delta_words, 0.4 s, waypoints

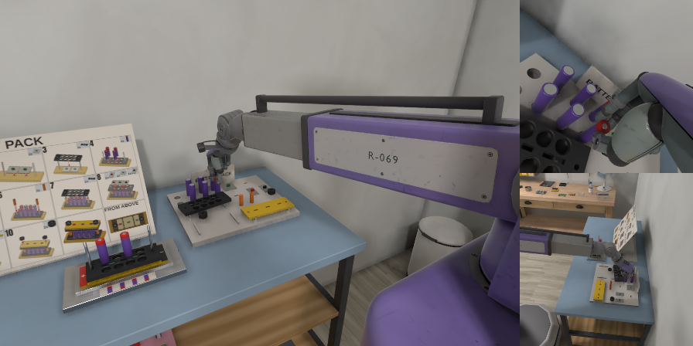R -132 427 870, 0 100 0, -47 0 88, 11, tips 16 36 121, 24 62 122, 6 61 123, -8 30 74, -17 31 65. Base. Camera 1317, 0 42 91, 100 0 0

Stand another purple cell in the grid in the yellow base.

R left 2 up 57 near 5 close 11t500510497i499495499m500494498r500498494l501500493 B500500500
